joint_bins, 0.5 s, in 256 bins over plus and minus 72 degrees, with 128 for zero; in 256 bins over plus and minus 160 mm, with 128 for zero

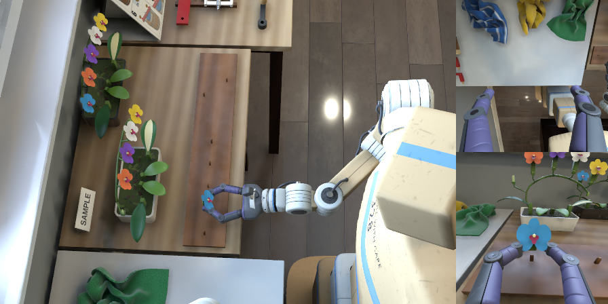R joints -3 12 -43 100 44 -15 96, 470 -195 58, 98 -2 -21, -2 -100 0, 8, tips 0 -12 146, 0 13 146. L joints 141 7 -146 60 -85 64 -150, 453 280 388, 0 0 -100, 0 -100 0, 126, tips 0 75 146, 0 -74 147. Torso joints 497. Base. Camera 322 420 1664, 6 -43 -90, -100 -3 -5

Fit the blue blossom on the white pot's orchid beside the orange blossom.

133 124 130 145 131 111 111 0 128 128 128 128 128 128 128 128 128 128 128 128 128 255 128 128 128 128 128 128 128 128 128 128
